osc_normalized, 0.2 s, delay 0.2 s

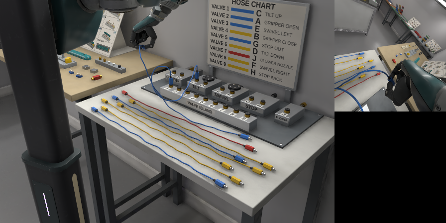R 461 7 200, -1 -1 -100, -18 98 -1, 2, tips 17 34 106, 18 58 107, 6 45 62, -10 43 55, -22 42 50. Base. Camera -656 -643 600, 79 39 -46, 43 -90 -2

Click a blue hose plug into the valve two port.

[0.043, -0.087, 0.004, 0.029, 0.201, -0.282, 1.00, 0.000, 0.000, 0.000, 0.000, 0.000, 0.000, 0.000, 0.000, 0.000, 0.000, 0.000, 0.000, 0.000, 0.000, 0.000, 0.000, 0.000, 0.000]
